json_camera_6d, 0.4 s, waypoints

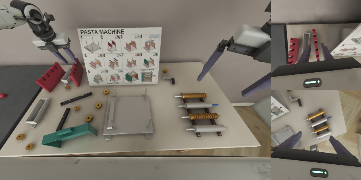R 300 -20 334, 0 60 80, 87 40 -30, 128. L -386 -171 576, -4 38 92, 99 -14 10, 45. Base. Head 0 53. Camera 493, 0 -60 -80
{"right": {"position": [0.300, -0.020, 0.334], "rotation": [0.499, -0.693, 0.520, 0.866, 0.400, -0.299], "gripper": 0.128}, "left": {"position": [-0.386, -0.171, 0.576], "rotation": [-0.163, -0.915, 0.369, 0.986, -0.135, 0.102], "gripper": 0.045}, "base": [0.000, 0.000, 0.000], "head": [0.000, 0.927]}

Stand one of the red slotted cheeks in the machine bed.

{"right": {"position": [0.300, -0.020, 0.334], "rotation": [0.499, -0.693, 0.520, 0.866, 0.400, -0.299], "gripper": 0.128}, "left": {"position": [-0.385, -0.139, 0.619], "rotation": [-0.163, -0.918, 0.362, 0.986, -0.136, 0.101], "gripper": 0.045}, "base": [0.000, 0.000, 0.000], "head": [-0.002, 0.926]}
